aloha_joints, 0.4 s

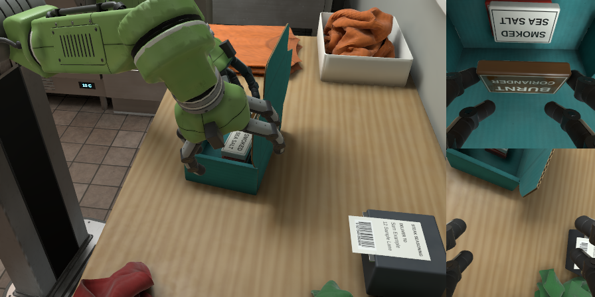R joints 19 5 85 17 78 -131 16, 583 -239 211, 17 47 -87, 90 28 32, 105, tips 18 -60 147, 18 61 146, -18 60 147, -18 -60 147. L joints -32 -27 74 62 11 -95 -32, 536 -4 128, 56 -1 -83, 3 100 1, 81, tips 18 51 147, 18 -46 147, -18 -34 146, -18 34 146. Torso joints 825. Base. Camera 709 -727 613, -22 75 -63, 96 28 0
[-0.565, -0.474, 1.292, 1.083, 0.199, -1.662, -0.558, 0.64, 0.018, 0.051, 0.147, 0.018, -0.046, 0.147, -0.018, -0.034, 0.146, -0.018, 0.034, 0.146, 0.330, 0.080, 1.479, 0.303, 1.367, -2.287, 0.278, 0.83, 0.018, -0.060, 0.147, 0.018, 0.061, 0.146, -0.018, 0.060, 0.147, -0.018, -0.060, 0.147, 0.825, 0.000, 0.000, 0.000]

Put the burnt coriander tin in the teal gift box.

[-0.557, -0.470, 1.252, 1.077, 0.182, -1.596, -0.574, 0.52, 0.018, 0.043, 0.147, 0.018, -0.034, 0.146, -0.018, -0.032, 0.146, -0.018, 0.032, 0.146, 0.330, 0.082, 1.478, 0.302, 1.366, -2.287, 0.278, 0.83, 0.019, -0.061, 0.147, 0.018, 0.061, 0.146, -0.018, 0.061, 0.146, -0.018, -0.060, 0.146, 0.825, 0.000, 0.000, 0.000]
